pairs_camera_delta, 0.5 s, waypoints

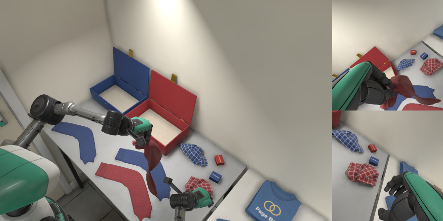R 127 389 1074, 1 69 73, 79 -45 42, 40, tips 15 19 124, 21 74 125, 4 74 125, -13 74 122, -28 77 109. L -82 118 972, 1 68 73, -65 56 -51, 0, tips 15 -37 125, 22 -52 126, 1 -50 126, -12 -47 122, -28 -49 109. Base. Camera 1205, -1 -69 -73

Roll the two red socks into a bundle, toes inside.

R: position x=+0 y=+0 z=+0 grip=+1 thumb thumb_x=-1 thumb_y=-1 thumb_z=+0 index index_x=+0 index_y=+1 index_z=+0 middle middle_x=+0 middle_y=+0 middle_z=-1 ring ring_x=+0 ring_y=+0 ring_z=+0 little little_x=+0 little_y=+0 little_z=+0 | L: position x=+0 y=+0 z=+0 thumb thumb_x=+4 thumb_y=-36 thumb_z=-19 index index_x=-3 index_y=+21 index_z=-10 middle middle_x=+3 middle_y=+10 middle_z=-6 ring ring_x=+0 ring_y=-1 ring_z=+0 little little_x=+0 little_y=-1 little_z=+0 | base forward=+0 left=+0 turn_left=+0.0
